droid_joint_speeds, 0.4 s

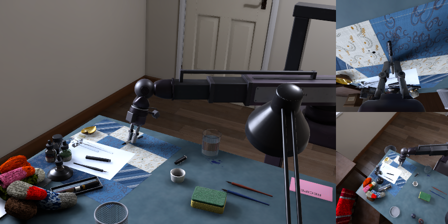R joints 58 115 111 12 -76 -42, 482 -616 18, 30 -9 -95, 30 96 0, 9. Torso joints 454. Camera 1470 3 703, -81 -39 -44, -45 89 4

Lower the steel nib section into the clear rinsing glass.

[-0.01, 0.005, 0.005, -0.05, -0.05, 0.02, 0.90, 0.000]
